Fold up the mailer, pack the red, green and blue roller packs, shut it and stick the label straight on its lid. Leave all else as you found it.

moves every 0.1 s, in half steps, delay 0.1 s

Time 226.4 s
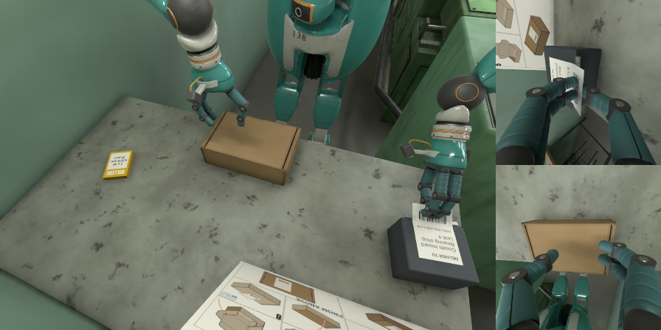C555 R482601354513599495407514534060t500461645i512538646m488538646e440545423 L592624304485571431515570569000t500507645i512492646m488492646e652535371

R484498501500500502500t500503500i500497500m500497500 L500480502t500494497
R478496502502502504500t500505500i500496500m500496500 L500468502
R476496502502502506500t500502500i500498500m500497500 L500460502e507472511
R474496500t500507499i500495499m500495499 L502452502e507468513
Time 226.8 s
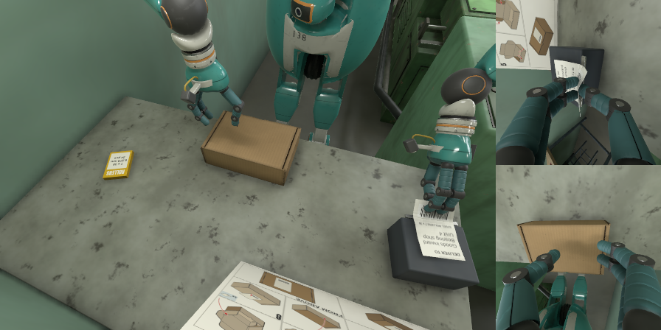C555 R479601354511599496407512535054t500464645i512535646m488536647e440545423 L592619305485571431515570570000t500506644i512493646m488494646e653533372

R474498500502500506500t500503500i500496500m500496500 L500448504t500498499i500503499m500502499e511468517
R472498502502500506500t500506500i500496500m500496500 L503442510e518468523
R474494500500500506500t500500501i500499501m500499501 L499434514e520464526
R474498502502502504500 L486436527500502500500e516470523
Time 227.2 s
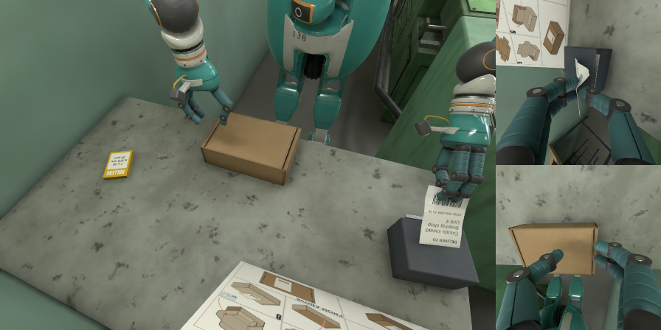C555 R473600354507600497407508535045t500469645i512531646m488531646e439544424 L592607306485571431515570569000t500507644i512493646m488494646e655526376

R474496502502502504500t500502500i500497500m500497500 L463436539500504500500e501470514
R474498502502502506500t500506499m500496499 L432456552502506500500e473472494
R474498500t500502500m500497500 L405476558504510500500
R476498500500500504500t500506499i500495499m500495499 L391488561504512498500
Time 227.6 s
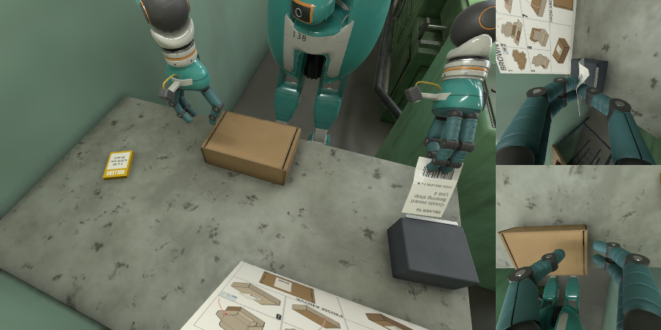C555 R467599355504600499407504536040t500472645i512529646m488529646e438543425 L581596316482572432518570569000t500507644i512493646m488494646e655519379

R480500502502500504500t500502500i500496500m500497500 L391490561504510498500
R488502501502500504500t500503500i500498500 L391488561502510500500e413478469
R496506500500500504500t500510498i500493499m500493499 L391490561502510500500e407478474
R502508500t500502500i500499500m500499500 L391492561502510500500e402482478
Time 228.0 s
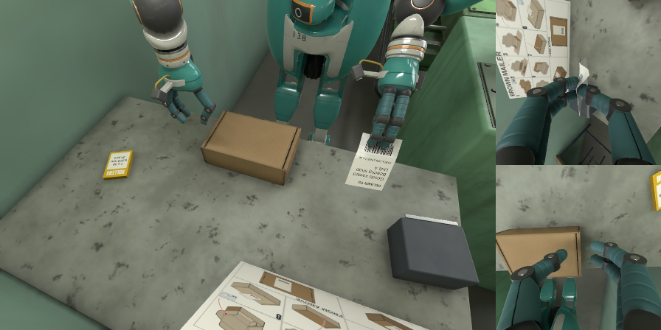C555 R463600355501600500407501536033t500475645i512526646m488526646e438543425 L558594329478573435524568569000t500507644i512493646m488494646e639515372

R508510501t500498501 L391492561502508500500
R510514503m500502501 L393498563
R510506501t500501501i500497501m500497501 L391496563498502502500
R508506499t500504499i500498500m500498500 L391498563e378498506
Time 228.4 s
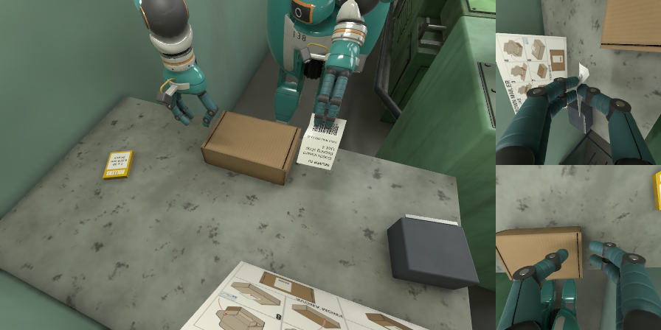C555 R465602355500600500407501536031t500476646i512524646m488524646e438543425 L534592342475574437527567569000t500507644i512493646m488494646e616513368

R510508501t500513496i500491498m500491498 L391500563496502502500e377498516
R510508501t500503499i500498499m500498499 L391500563
R510508501t500508497i500493498m500493498 L393502561498500502500
R510506499t500494502i500502501m500501501 L400508556496500502500
